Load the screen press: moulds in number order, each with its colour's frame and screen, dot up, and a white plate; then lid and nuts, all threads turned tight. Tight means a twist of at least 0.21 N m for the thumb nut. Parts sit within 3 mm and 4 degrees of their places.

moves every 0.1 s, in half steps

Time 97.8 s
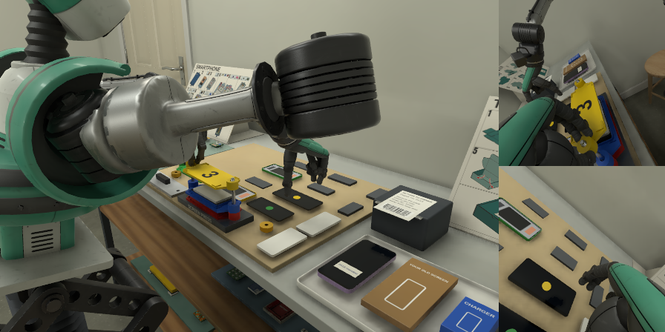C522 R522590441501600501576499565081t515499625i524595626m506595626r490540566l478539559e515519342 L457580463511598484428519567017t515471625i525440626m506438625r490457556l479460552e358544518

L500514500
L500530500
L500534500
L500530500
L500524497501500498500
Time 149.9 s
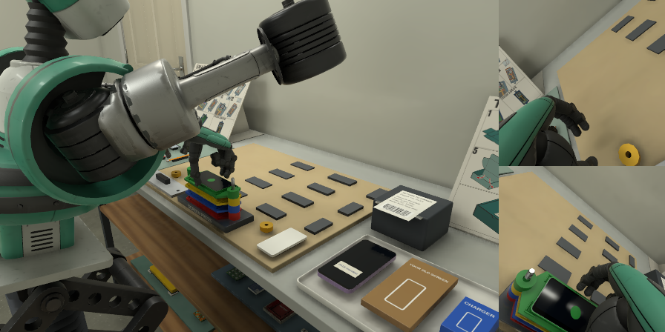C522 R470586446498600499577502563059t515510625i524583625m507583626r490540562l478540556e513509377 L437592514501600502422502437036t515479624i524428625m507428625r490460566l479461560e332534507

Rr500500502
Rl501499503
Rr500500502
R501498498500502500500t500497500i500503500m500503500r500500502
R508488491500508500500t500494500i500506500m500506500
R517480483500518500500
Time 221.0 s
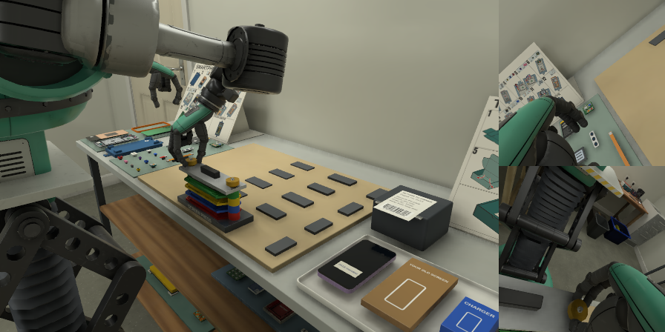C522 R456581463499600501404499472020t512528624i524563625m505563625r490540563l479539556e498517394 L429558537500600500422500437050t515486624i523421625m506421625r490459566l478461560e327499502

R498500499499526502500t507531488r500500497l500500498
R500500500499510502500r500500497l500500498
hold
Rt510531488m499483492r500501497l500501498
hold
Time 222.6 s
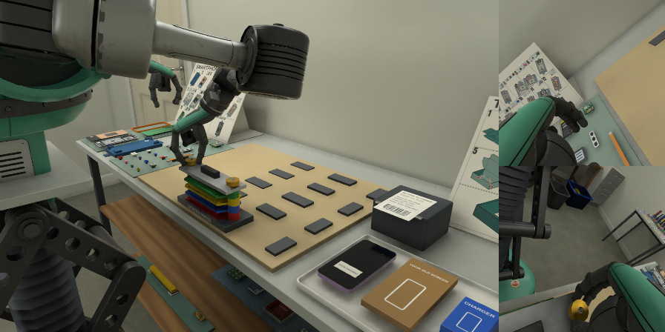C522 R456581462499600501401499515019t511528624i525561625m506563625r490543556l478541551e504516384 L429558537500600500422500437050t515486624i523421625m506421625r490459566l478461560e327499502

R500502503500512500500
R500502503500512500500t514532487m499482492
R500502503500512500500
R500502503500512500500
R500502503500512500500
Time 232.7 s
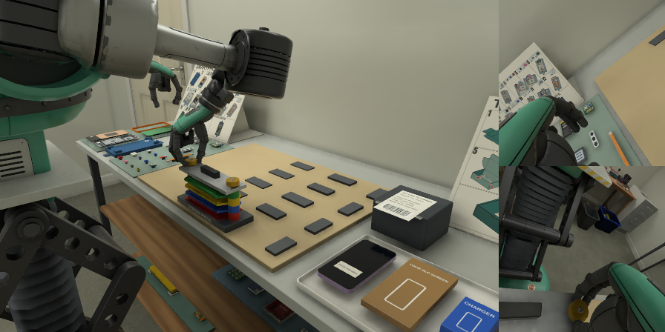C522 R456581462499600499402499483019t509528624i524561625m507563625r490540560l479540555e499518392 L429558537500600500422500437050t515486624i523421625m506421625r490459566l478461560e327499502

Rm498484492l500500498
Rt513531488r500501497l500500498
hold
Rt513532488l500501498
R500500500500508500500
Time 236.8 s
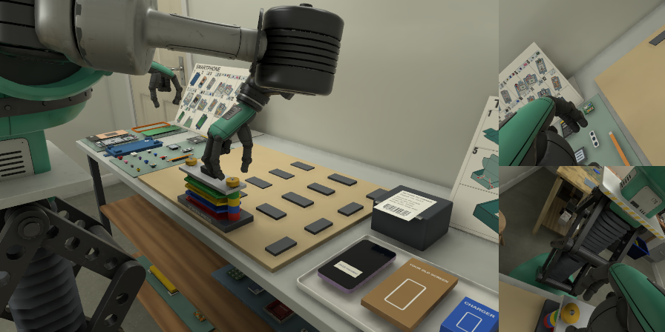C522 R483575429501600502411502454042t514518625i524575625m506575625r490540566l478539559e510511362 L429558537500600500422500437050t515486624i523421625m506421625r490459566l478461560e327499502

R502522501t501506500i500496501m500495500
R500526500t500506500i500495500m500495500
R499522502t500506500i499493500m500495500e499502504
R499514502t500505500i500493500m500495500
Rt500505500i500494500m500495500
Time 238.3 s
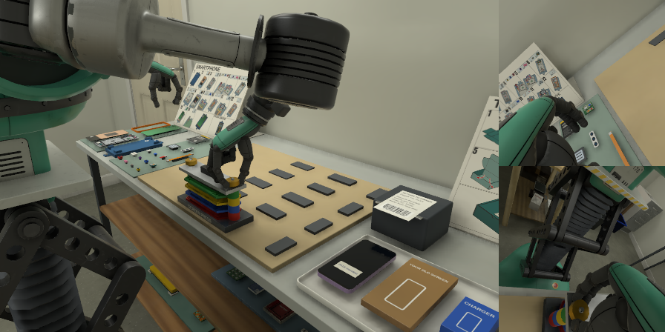C522 R483581429501600502401501483020t510529624i524562625m507566625r490540560l479540554e510514356 L429557537500600500422500437050t515486624i523421625m506421625r490459566l478461560e328499502

hold
Rt511532487r500501497l500501498
R497498503500502500500
R497498503500512500500
R497498503500522500500t510532487i496484494r500501499l500501499
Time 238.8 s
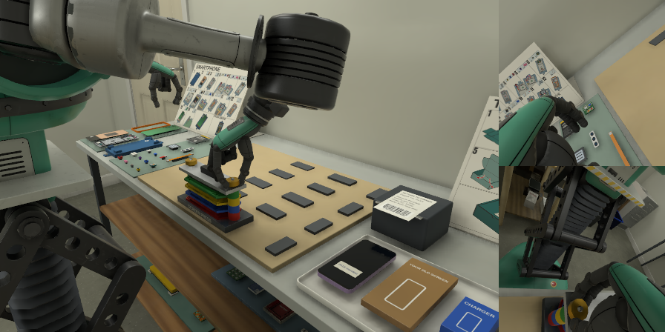C522 R483581429501600501401501489019t512529624i526562625m505564625r490541557l478541552e510514355 L429558537500600500422500437050t515486624i523421625m506421625r490459566l478461560e327499502

R499498502501528498500
R499498502501530498500e501492474
R499500502502530501500t511532487r499501499
R500500503502530501500
R499498502500530500500
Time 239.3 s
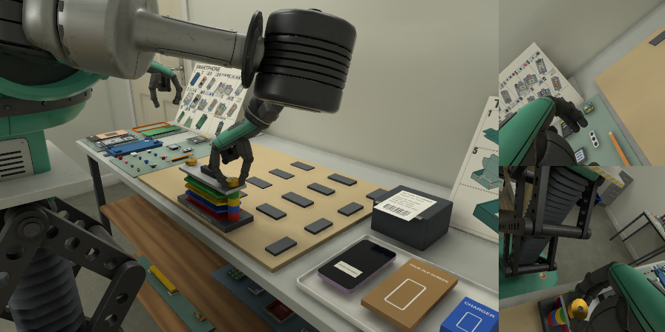C522 R483581429501600502401501515019t513529624i526562625m505564625r490542556l478542551e510513349 L429558537500600500422500437050t515486624i523421625m506421625r490459566l478461560e327499502

R499498502500528500500
R500500503500522500500
R500500503500514500500
R500498503502512501500
R500500503503512500500
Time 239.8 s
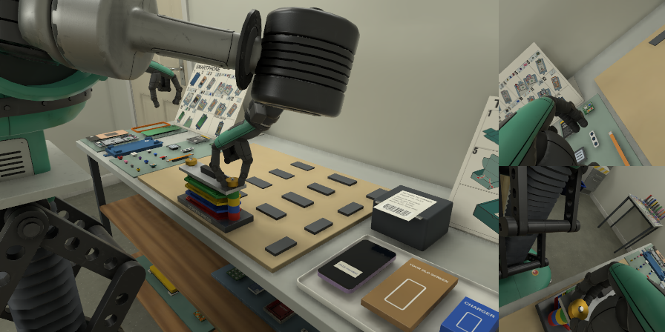C522 R483581429501600502405500530019t513529624i526562625m505564625r490542556l478542551e509513344 L429558537500600500422500437050t515486624i523421625m506421625r490459566l478461560e327499502

R500500503501510498500t512532487i495483494r500501500
R500498503500510500500
R500500503500512500500
R499500504500512500500
R500500503500510500500
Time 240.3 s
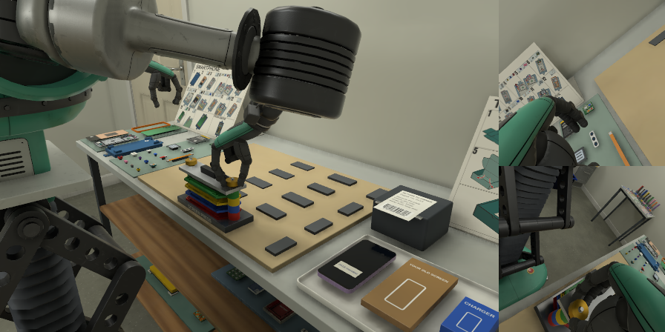C522 R483581429501600502407500538019t514529624i525562626m505564625r490543556l478542551e509513342 L429557537500600500422500437050t515486624i523421625m506421625r490459566l478461560e327499502

R502500504500510500500
R499500502500498500500
hold
hold
hold
hold
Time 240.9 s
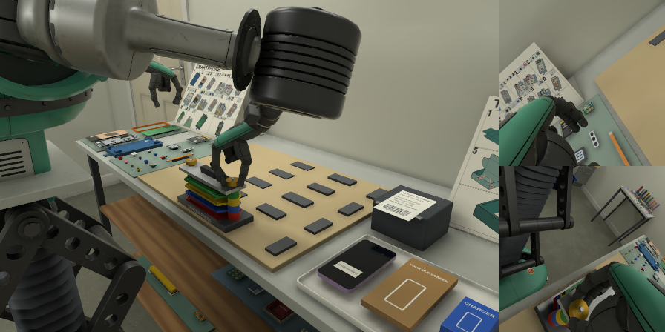C522 R483581429501600501407500537019t515529624i524562626m505564625r490543556l478542551e509513342 L429558537500600500422500437050t515486624i523421625m506421625r490459566l478461560e327499502

R500500503500504500500
R500500503500512500500
R500500503500516500500
hold
R500500500500498500500
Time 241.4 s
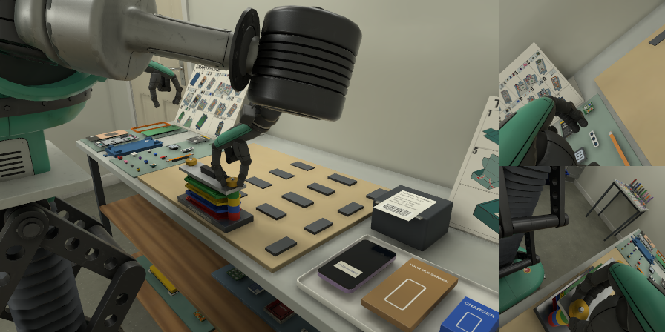C522 R483581429501600501410500543019t515529624i524562626m505564625r490543556l478542551e508513340 L429557537500600500422500437050t515486624i523421625m506421625r490459566l478461560e327499502

hold
hold
hold
hold
R499500502500504500500
R500500503500512500500
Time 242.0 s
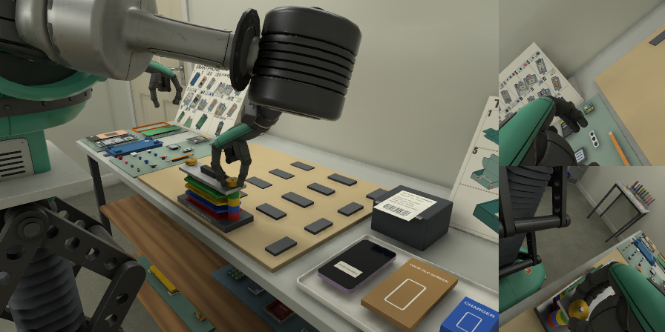C522 R483581429500600501409500542019t515529624i524562626m505564625r490543556l478542551e508513341 L429558537500600500422500437050t515486624i523421625m506421625r490459566l478461560e327499502

R500500503500520500500
R500500503500526500500
R500500500500498500500
hold
hold
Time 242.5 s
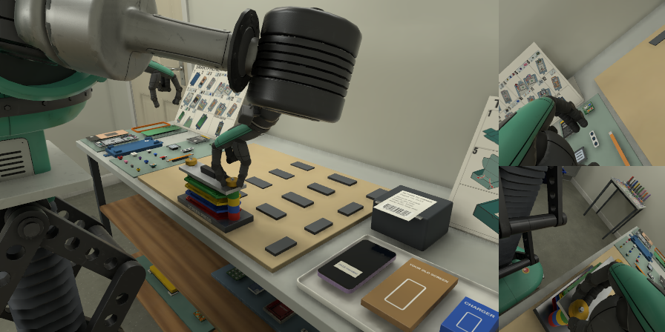C522 R483581429500600501411500545019t515529624i524562626m505564625r490543556l478542551e508513340 L429558537500600500422500437050t515486624i523421625m506421625r490459566l478461560e327499502

hold
hold
hold
R499500502500512500500
R500500503500522500500
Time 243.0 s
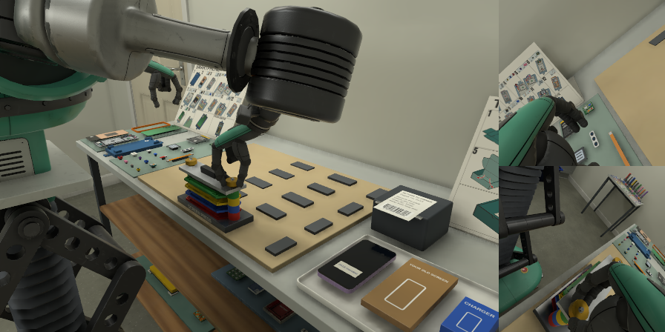C522 R483581429500600501413500550019t515529624i524562626m505564625r490543556l478542551e508513339 L429558537500600500422500437050t515486624i523421625m506421625r490459566l478461560e327499502

R502500501500528500500
R502500501500530500500
R499500502500490500500
hold
hold
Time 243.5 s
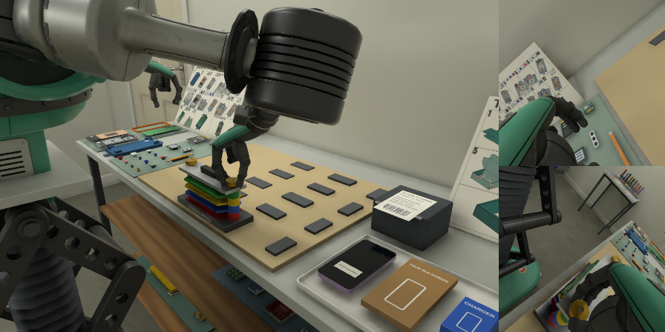C522 R483581429500600501414500551019t515529624i524562626m505564625r490543556l478542551e508513338 L429558537500600500422500437050t515486624i523421625m506421625r490459566l478461560e327499502

hold
Ri496483492
R500500500500508500500
R502500501500516500500
R503500503500524500500
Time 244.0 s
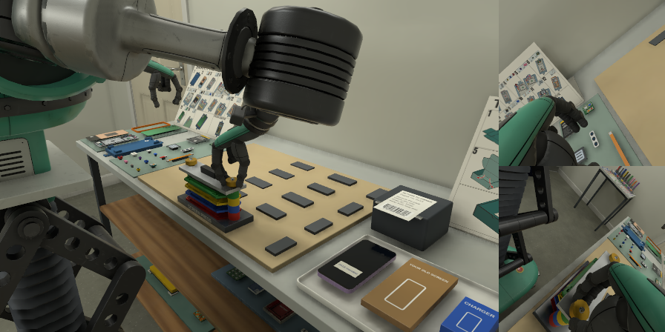C522 R483581429500600500418500557020t514529624i523562625m505565625r490543556l478542551e507513337 L429558537500600500422500437050t515486624i523421625m506421625r490459566l478461560e327499502

R500500500500496500500
hold
hold
hold
hold
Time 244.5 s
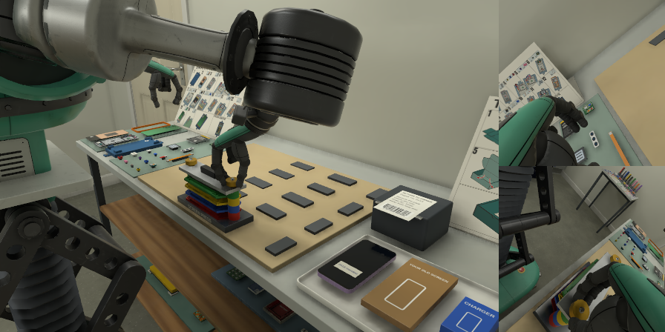C522 R483581429500600501415500553020t515529624i523562625m505565625r490543556l478542551e507513337 L429558537500600500422500437050t515486624i523421625m506421625r490459566l478461560e327499502

R500500500500504500500
R502500501500512500500
R502500501500522500500
R500500503500526500500
R500500500500498500500
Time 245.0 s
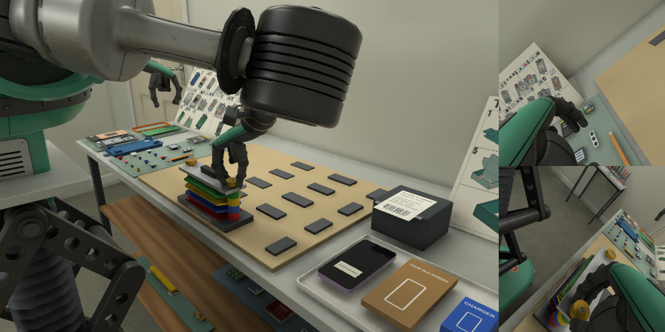C522 R483581429500600500422500563020t513529624i523562625m505565625r490543556l478542551e507513335 L429557537500600500422500437050t515486624i523421625m506421625r490459566l478461560e327499502

Rt513533486i497484494m501483492
hold
hold
hold
R502498501500486500500t510529489i497484494m499485493
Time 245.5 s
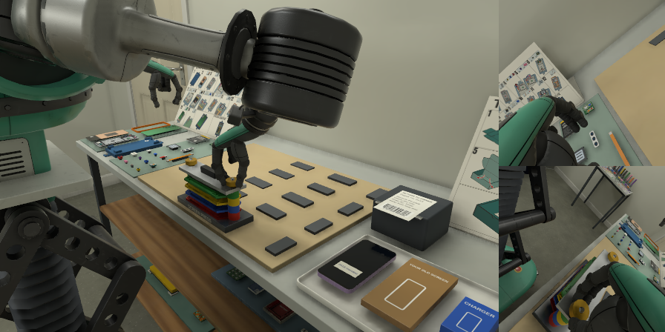C522 R483581429500600500418500557020t515529624i523562625m506565625r490543556l478542551e507513336 L429558537500600500422500437050t515486624i523421625m506421625r490459566l478461560e327499502

R503498503500468500500t505514496i499493498m500493497
R503498503500460500500t499500500i500500499m501500500
R502498504500454500500t498499500i500501500m501501500
R503498503499432502500t497498500i499501500m501502500e508506565
R502498501499408502500t498498500i499501500m500502500
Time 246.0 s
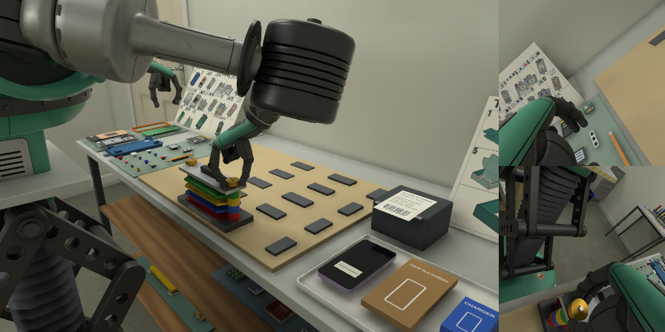C522 R483581429500600500401500510026t515526625i524566626m506567625r490543556l478542551e509515347 L429557537500600500422500437050t515486624i523421625m506421625r490459566l478461560e327499502

R500498503502396501500t499496500i500502500m500504500
R500498503500400500500t500493500i500506500m500506500r500498503l501498502e499498588
R499498502500436500500t500496500i500507500m500503500r500499503l500499503
Rr500498506l500498505
R500500497498496499500t500501500i500501500r500500504
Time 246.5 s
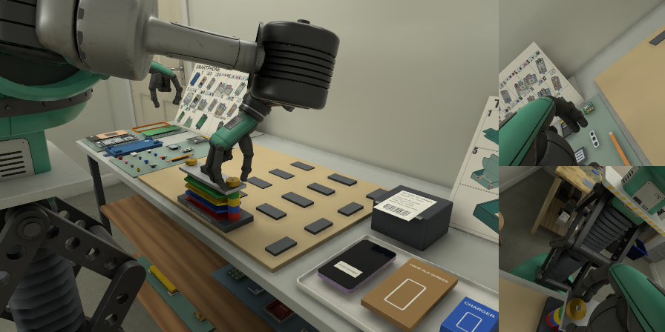C522 R483581430499600501411500454037t515521625i523573625m506572625r490541561l478540556e509516364 L429558537500600500422500437050t515486624i523421625m506421625r490459566l478461560e327499502

Ri500499500r500500502
Rr500500502l501500502
Rt500504500i500497500m500497500r500499504l501500503
Rt500506500i500495500m500495500
R498502499t500506500i500495500m500495500
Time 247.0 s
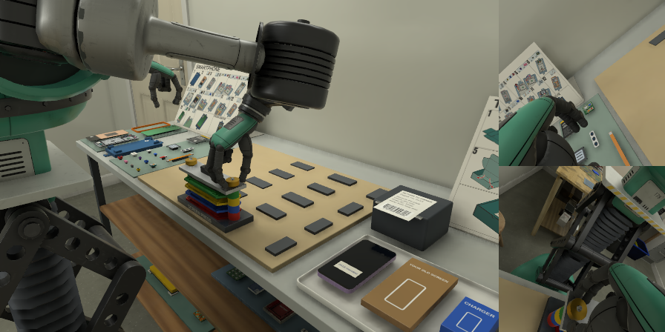C522 R483581430500600500411500454028t515526625i523569626m506568625r490540566l479539559e509516364 L429558537500600500422500437050t515486624i523421625m506421625r490459566l478461560e327499502

Rt500505500i500495500m500495500
Rt500501500i500495500m500495500
Ri500494500m499500500
Rt501513496i499495498m500495498r500500499l500500499
Rt503526491i499490496m500490495r500500497l500500497
R500500500500504500500t503527491i498490496m500489495l501500497
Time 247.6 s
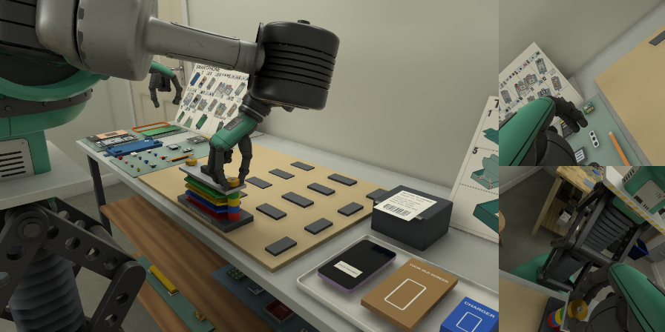C522 R483581430500600500411500455021t515529624i524565625m507565625r490540564l478539558e509516364 L429558537500600500422500437050t515486624i523421625m506421625r490459566l478461560e327499502

R500498500500518500500t502523492r500500497
R498498499500532500500t502523492r500500497l501501498
R500498500500540500500t503525491i498489496m499488495l501500498
R499498502500540500500t506528490i498487496m499486495r500500497l500500498
R499498502502526501500t508531488i498486496m499484494l500500498
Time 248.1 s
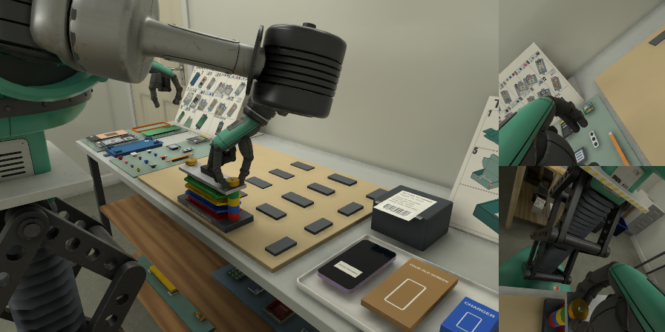C522 R483581429500600500402500482020t510530624i524564625m506565625r490540560l479540554e509516357 L429558537500600500422500437050t515486624i523421625m506421625r490459566l478461560e327499502

Rt509531487i497486495r500501497l500500498
R499498502500502500500t510531487l500501498
Rt511531487i497486495r500501498l500501498
R497498503500502500500
R497498503500512500500
R497498503500524500500t512531487i496485494m500485493r500501499l500501499
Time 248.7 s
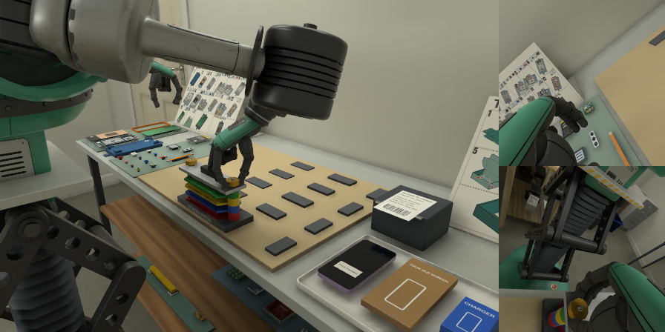C522 R483581430499600500401499487019t511530624i525564625m506564625r490541557l478541552e509516356 L429558537500600500422500437050t515486624i523421625m506421625r490459566l478461560e327499502

R499498502501528498500e501492474
R498500499500528500500
R500500497500530500500m499488494r499501499
R500498497500530500500
R500498497500530500500t514531487
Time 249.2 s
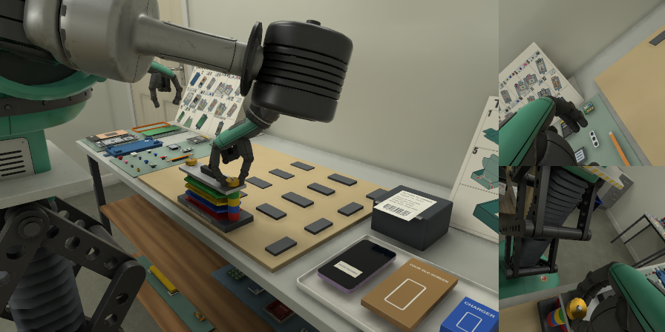C522 R483581430499600500401499513018t509531623i524564625m507563624r490542556l478542551e509516349 L429558537500600500422500437050t515486624i523421625m506421625r490459566l478461560e327499502

R500500497500530500500
R500500497500530500500
R500500497500528500500t518531487i497485495m498486494r500501500
R500500497498522499500
R498500496498516499500t519531487i497483495m499490496
